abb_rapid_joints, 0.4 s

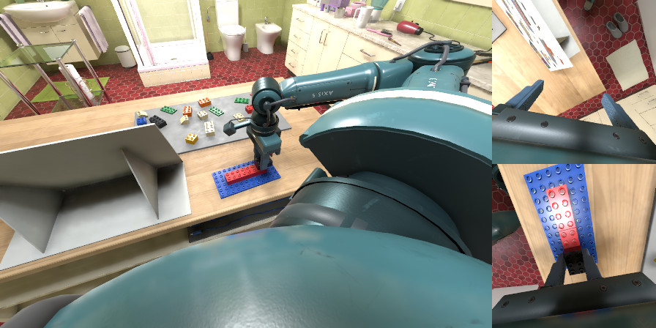R joints 85 92 -98 132 -99 80 -24, 294 -359 48, 0 0 -100, 90 -43 0, 31. L joints 113 16 -98 31 -77 108 -150, 609 240 317, 0 0 -100, -26 97 0, 110. Torso joints 398. Base. Head -48 49. Camera 80 -56 463, 44 -49 -76, -74 -67 0
T_ROB_R: MoveAbsJ [84.9,91.7,-98.3,131.9,-98.6,80.1,-23.6], vmax, fine, tool0;
T_ROB_R: g_MoveTo 30.6;
T_ROB_L: MoveAbsJ [112.9,15.9,-98.4,30.8,-77.0,107.6,-149.9], vmax, fine, tool0;
T_ROB_L: g_MoveTo 110.0;
Set_torso [398.3];
Set_base [0.0,0.0,0.0];
Set_head [-48.0,49.4];

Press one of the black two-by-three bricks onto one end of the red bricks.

T_ROB_R: MoveAbsJ [85.2,91.6,-97.3,132.6,-98.0,81.1,-23.0], vmax, fine, tool0;
T_ROB_R: g_MoveTo 0.0;
T_ROB_L: MoveAbsJ [112.9,15.8,-98.4,30.5,-77.0,107.8,-150.1], vmax, fine, tool0;
Set_base [0.0,0.1,0.0];
